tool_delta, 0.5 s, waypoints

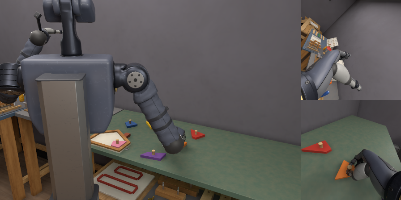R 177 678 1286, 20 91 37, 92 -3 -40, 2, tips 15 35 124, 15 61 125, 7 43 73, -10 40 64, -21 39 58. L -513 69 1386, 49 -2 87, 87 2 -49, 96, tips 15 12 123, 21 -106 124, 4 -106 125, -13 -107 122, -28 -104 102. Base. Camera 1515, 0 32 95, 100 -1 0

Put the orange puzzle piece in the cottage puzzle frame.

R513483462508501482498t501511497i502490498m500500495r500500496l501500496 L500500500 B500500500
